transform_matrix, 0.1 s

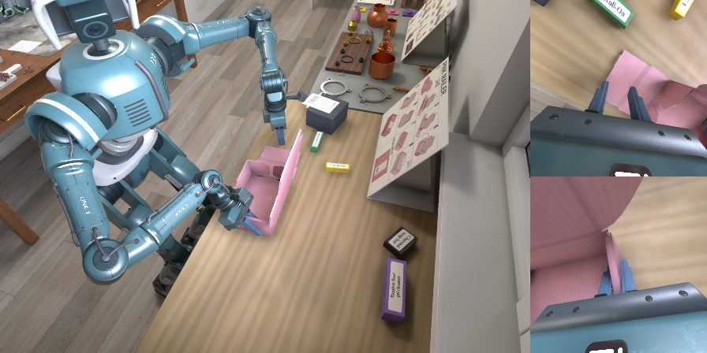R 469 -117 22, 61 4 -79, 5 -100 -2, 9. L 420 210 80, 12 0 -99, 39 -92 5, 35. Base. Camera 736 -616 862, -29 61 -74, 93 37 -5
right matrix: 0.789 0.050 0.612 0.469 0.029 -0.999 0.043 -0.117 0.614 -0.017 -0.789 0.022; gripper: 0.009
left matrix: 0.913 0.392 0.117 0.420 0.395 -0.919 0.000 0.210 0.107 0.046 -0.993 0.080; gripper: 0.035
base: 0.000 0.000 0.000

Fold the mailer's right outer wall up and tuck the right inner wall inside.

right matrix: 0.771 0.048 0.635 0.470 0.032 -0.999 0.037 -0.123 0.636 -0.008 -0.771 0.000; gripper: 0.007
left matrix: 0.980 0.191 0.051 0.436 0.191 -0.982 0.001 0.233 0.050 0.009 -0.999 0.064; gripper: 0.033
